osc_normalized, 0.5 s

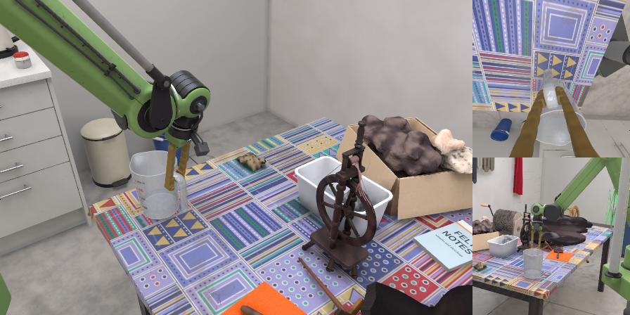R 381 504 915, -24 11 -96, -43 -90 1, 18. Camera 694 -264 1494, -17 83 -53, 98 18 -2

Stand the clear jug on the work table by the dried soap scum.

[-0.004, 0.000, -0.102, 0.000, 0.000, 0.000, 1.00]
